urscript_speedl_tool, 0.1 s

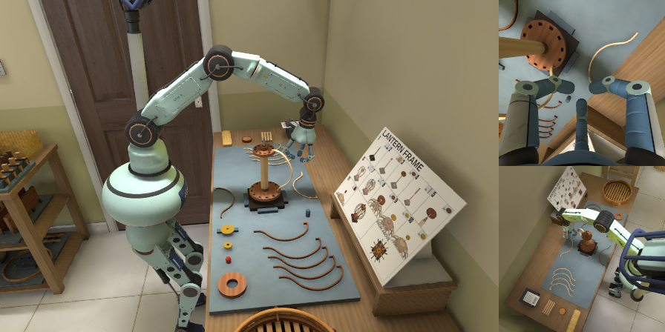R 161 657 1127, -18 98 6, 97 17 16, 25, tips 0 -20 133, 18 10 132, -18 10 133. Base. Camera 851, -2 52 86, 100 5 0

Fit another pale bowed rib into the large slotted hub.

speedl(in_tool([0.006, 0.022, 0.087, -0.10, -0.04, 1.23]), a=5)
rq_move(210)
set_thumb([0.000, 0.000, 0.000])
set_index([0.000, 0.000, 0.000])
set_middle([0.000, 0.000, 0.000])
set_base([0.000, 0.000, 0.00])
